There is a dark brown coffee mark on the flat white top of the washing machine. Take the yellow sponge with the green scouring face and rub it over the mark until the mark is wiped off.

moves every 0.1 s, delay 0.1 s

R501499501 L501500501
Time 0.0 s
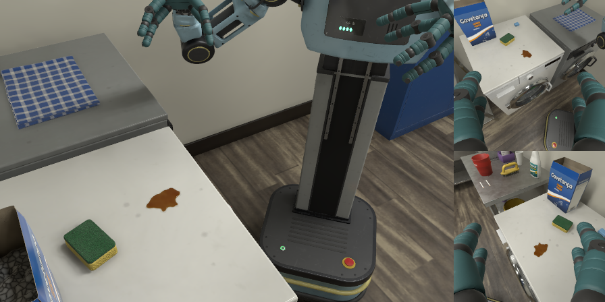C541 R478597449498550413400504504112t519434631i519566631m481566631r481434631e484640526 L573584411419558507507498600112t519566631i519434631m481434631r481566631e664612418

R497503494501502500500
R491508484503505499500
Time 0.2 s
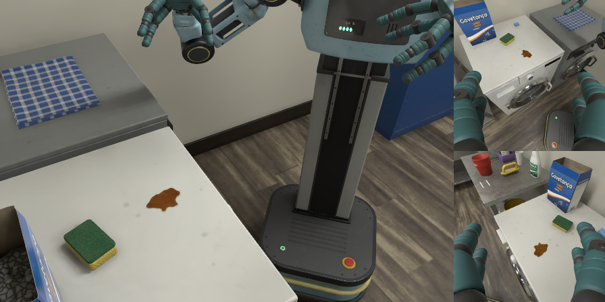C541 R478597449498550413400504505112t519434631i519566631m481566631r481434631e484640526 L573584411419558507507498600112t519566631i519434631m481434631r481566631e664612418

R483515471506508498500 L501499501
R477521461508510498500
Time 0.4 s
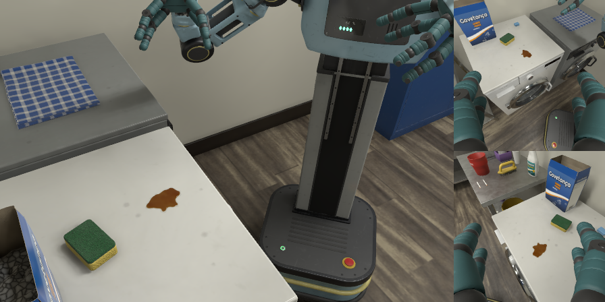C541 R476599445495552415401505509112t519434631i519566631m481566631r481434631e482638527 L573584412419558507507498600112t519566631i519434631m481434631r481566631e664612418

R472526454509512497500
R471529452509512497500
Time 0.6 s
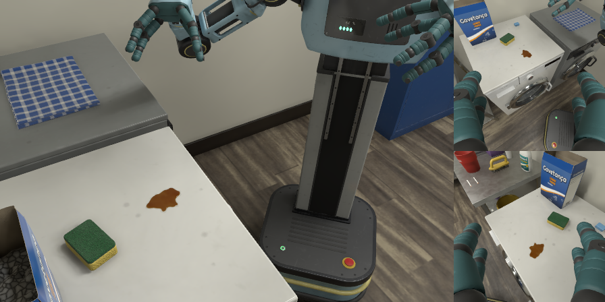C541 R472602439492556417401506513112t519434631i519566631m481566631r481434631e481636527 L573584411419558507507498600112t519566631i519434631m481434631r481566631e664612418

R471530452509513497500
R472532452509513498500e479466486
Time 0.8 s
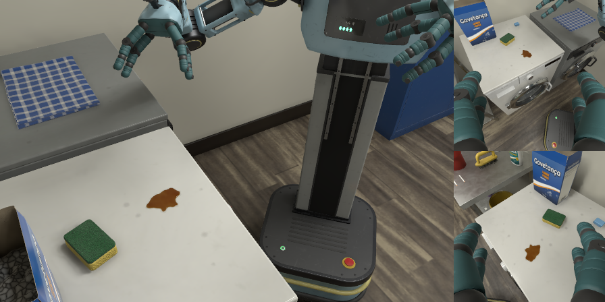C541 R467608431488561422402507521112t519434631i519566631m481566631r481434631e477632526 L573584411419559507507498600112t519566631i519434631m481434631r481566631e664612418

R472533453509513498500e481466480
R471535454509513498500e484469475
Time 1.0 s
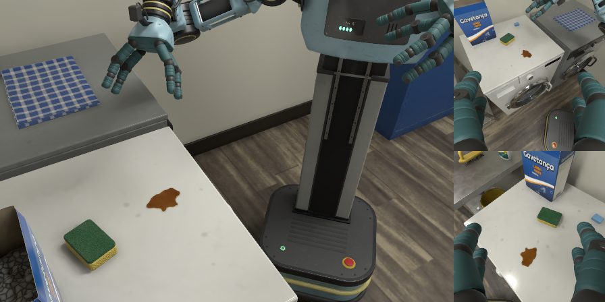C541 R462613423484566426404508528112t519434631i519566631m481566631r481434631e473626524 L573584412419559507507498600112t519566631i519434631m481434631r481566631e664612418

R471537455508513498500e491482465
R471538457508513498500e500498455
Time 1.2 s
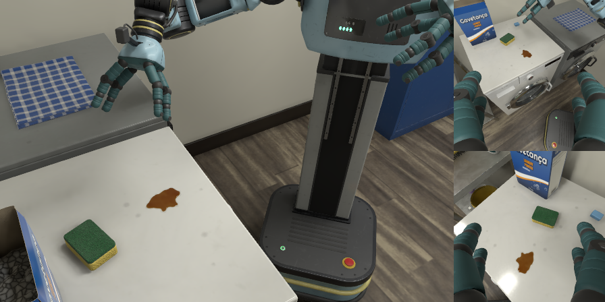C541 R455621413479571433408507537112t519434631i519566631m481566631r481434631e469618517 L573584411419559507507498600112t519566631i519434631m481434631r481566631e664612418

R473540457508513498500
R475541457509513498500
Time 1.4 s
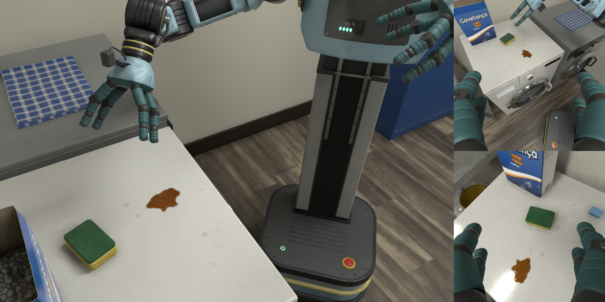C541 R451626408476574437410507543112t519434631i519566631m481566631r481434631e469619513 L573584411419559507507498600112t519566631i519434631m481434631r481566631e664612418

R477544459509513498500
R479546461509512498500
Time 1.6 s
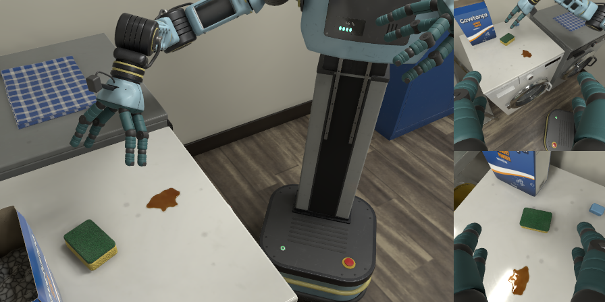C541 R445636399472578444414506551112t519434631i519566631m481566631r481434631e472621500 L573584411419559507507498600112t519566631i519434631m481434631r481566631e664612418

R481548465509512498500
R483550469509512498500
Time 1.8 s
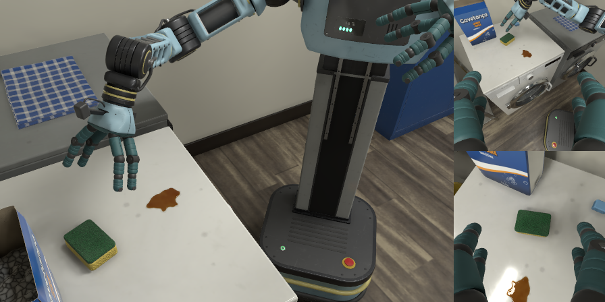C541 R441644393470582451418505557112t519434631i519566631m481566631r481434631e476622491 L573584411419559507507498600112t519566631i519434631m481434631r481566631e664612418

R486547476509512498500
R490541483508511499500
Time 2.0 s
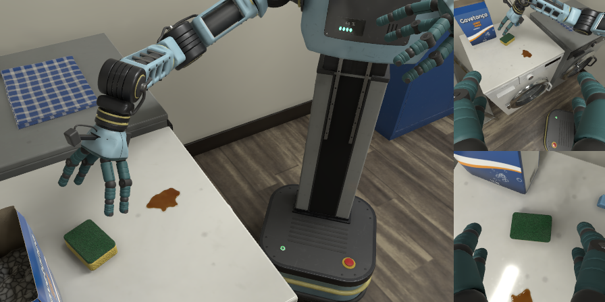C541 R439651389469584456421503562112t519434631i519566631m481566631r481434631e477622487 L573584411419559507507498600112t519566631i519434631m481434631r481566631e664612418

R495529490506508500500
R498516496503505500500
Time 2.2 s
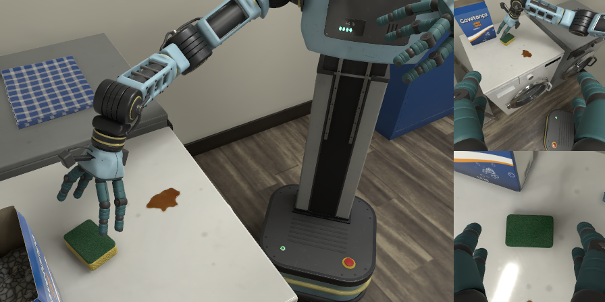C541 R437658386468587462426501567112t519434631i519566631m481566631r481434631e481621480 L573584411419559507507498600112t519566631i519434631m481434631r481566631e664612418

R500505499
hold
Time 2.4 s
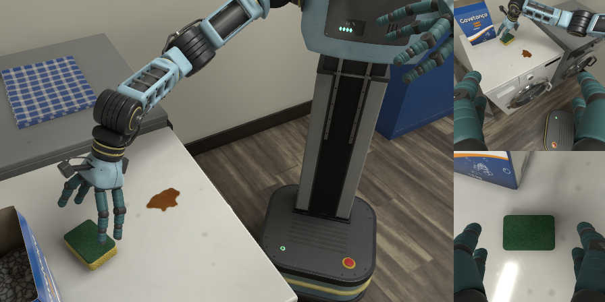C541 R436660385467587465427500569112t519434631i519566631m481566631r481434631e483620476 L573584411419558507507498600112t519566631i519434631m481434631r481566631e664612418

hold
hold
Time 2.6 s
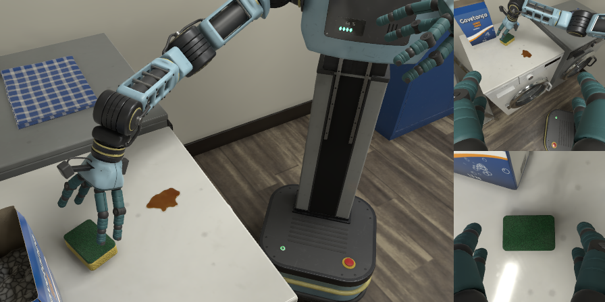C541 R436660385467587465428500569112t519434631i519566631m481566631r481434631e483620476 L573584412419558507507498600112t519566631i519434631m481434631r481566631e664612418

hold
hold
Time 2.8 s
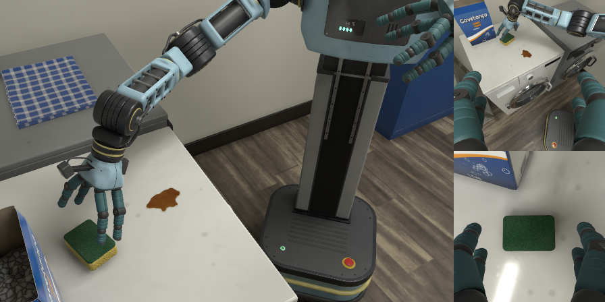C541 R436660385466587465428500569112t519434631i519566631m481566631r481434631e483620476 L573584411419558507507498600112t519566631i519434631m481434631r481566631e664612418

R502498502
hold
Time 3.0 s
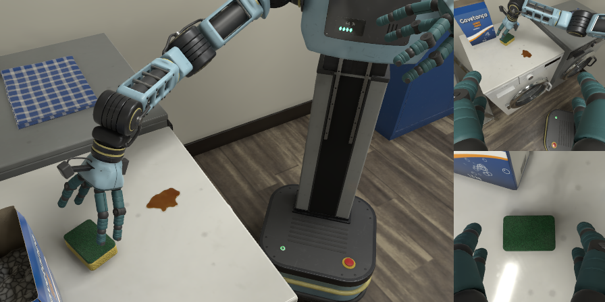C541 R436660385466587465428500569112t519434631i519566631m481566631r481434631e483620476 L573584411419558507507498600112t519566631i519434631m481434631r481566631e664612418

hold
hold
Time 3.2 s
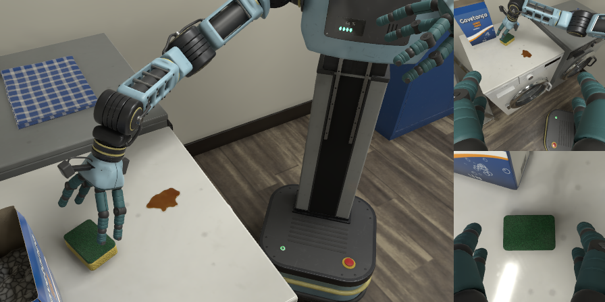C541 R436660385466587464428500569112t519434631i519566631m481566631r481434631e483620476 L573584411419558507507498600112t519566631i519434631m481434631r481566631e664612418

R499510499t500501500
R497522496t500504500i500496500m500496500r500504500
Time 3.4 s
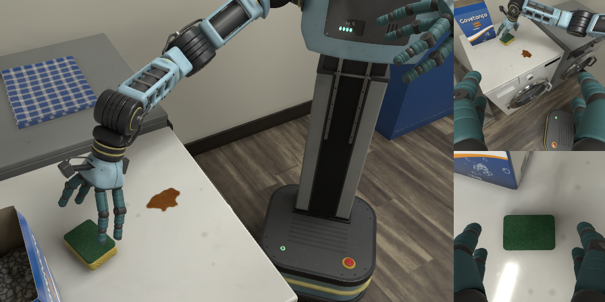C541 R436661385466587465428500569112t519434631i519566631m481566631r481434631e483620476 L573584411419558507507498600112t519566631i519434631m481434631r481566631e664612418

R497531495t500504501i500494502m500495502r500506502
R497533495t500504500i500496500m500496500r500504500
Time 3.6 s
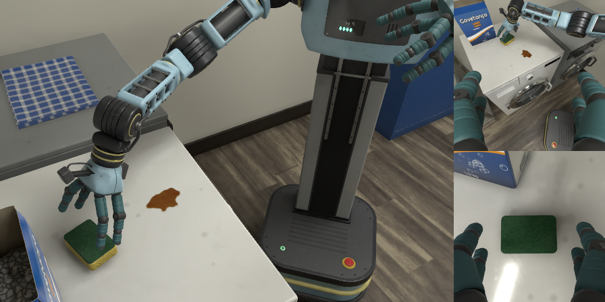C541 R436665385467587465428500569111t519437631i519564631m481564631r481436631e484620475 L573584412419558507507498600112t519566631i519434631m481434631r481566631e664612418

R498527498t500504500i500496500m500496500r500504500
R500519499i500498499m500498499r500502499
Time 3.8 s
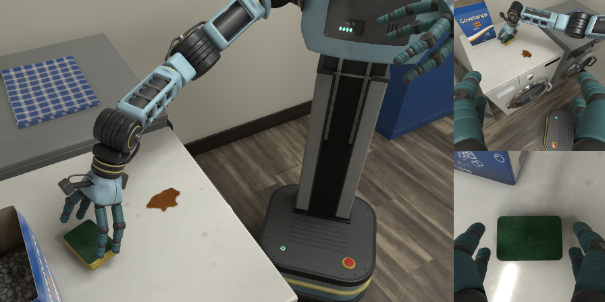C541 R435671383467587465428500569106t519439632i519561632m481561632r481439632e486620473 L573584411419558507507498600112t519566631i519434631m481434631r481566631e664612418

R501510501t500499500i500501500m500501500r500499500
Rt500503501i500495501m500495501r500505501
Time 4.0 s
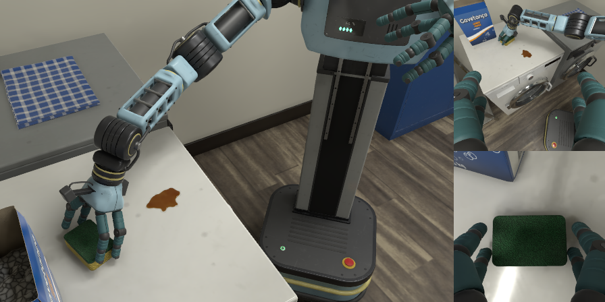C541 R435674383467587465428500569102t519441631i519559632m481560632r481441632e487621472 L573584411419558507507498600112t519566631i519434631m481434631r481566631e664612418

Rt500501500i500499500m500498500r500501500
Rt500503501i500495501m500495501r500505501
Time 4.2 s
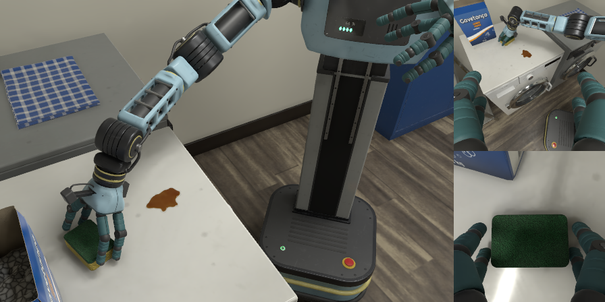C541 R435674383467587464428500569101t519441632i519559632m481559632r481441632e487621472 L573584411419558507507498600112t519566631i519434631m481434631r481566631e664612418

Rt500502499i500499499m500499499r500501499
Rt500510499i500491499m500491499r500509499
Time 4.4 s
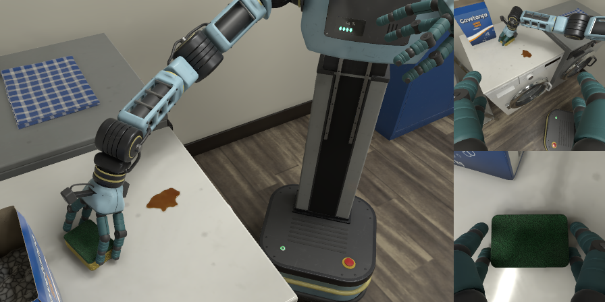C541 R435675383467587464428500569098t519443632i519557632m481557632r481443632e487621472 L573584411419558507507498600112t519566631i519434631m481434631r481566631e664612418

Ri500491499m500491499r500509499
Rt500501500i500498500m500498500r500502500
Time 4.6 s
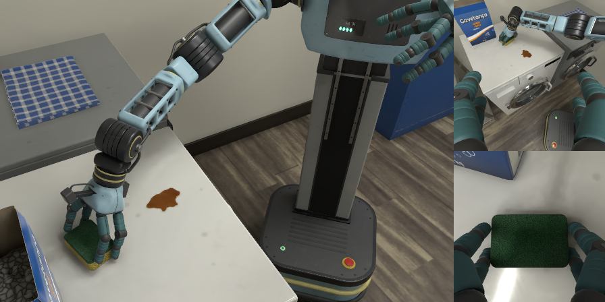C541 R435674383466587464428500569086t519449631i519552631m481552631r481448631e487621472 L573584411419558507507498600112t519566631i519434631m481434631r481566631e664612418

Rt500505501i500490501m500490501r500510501
Rt500506501i500490501m500489501r500511501
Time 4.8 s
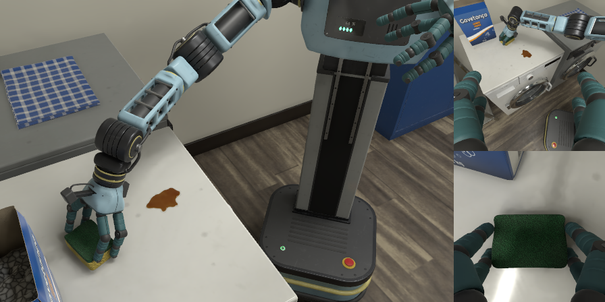C541 R435674383466587464428500569087t519449631i519551631m481552631r481448631e487621472 L573584411419558507507498600112t519566631i519434631m481434631r481566631e664612418

hold
Ri500493500
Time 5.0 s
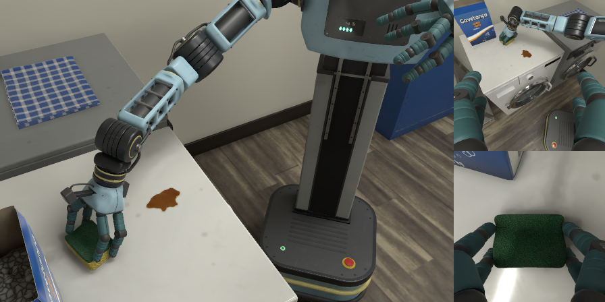C541 R435674383466587464428500569078t519453632i519546632m481548632r481452632e487621472 L573584411419558507507498600112t519566631i519434631m481434631r481566631e664612418

R501499501t500504500i500494500m500492500r500508500
Rr500508500
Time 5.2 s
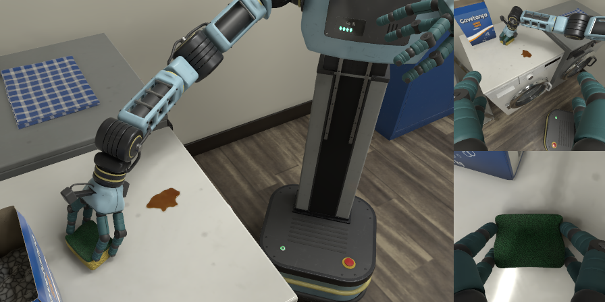C541 R435674383466587465428500569075t519454632i519544632m481547632r481453632e487621472 L573584411419558507507498600112t519566631i519434631m481434631r481566631e664612418

Rt500504500i500494500m500492500r500508500
Rt500504500
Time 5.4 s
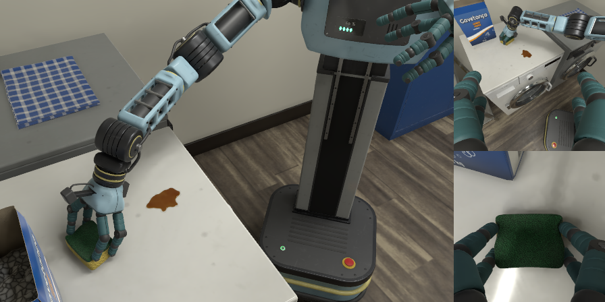C541 R435674383466587465428500569072t519455632i519543632m481545632r481455632e487621472 L573584411419558507507498600112t519566631i519434631m481434631r481566631e664612418

R503494503t500502500i500497500m500495500r500505500
R506486506i500499500m500497500r500504500
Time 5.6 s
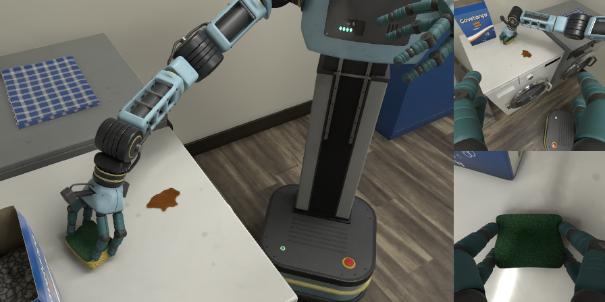C541 R435674383466587465428500569071t519456632i519543632m481545632r481455632e487621472 L573584411419558507507498600112t519566631i519434631m481434631r481566631e664612418

R514478514r500503500
R525474525i500500499m500498500
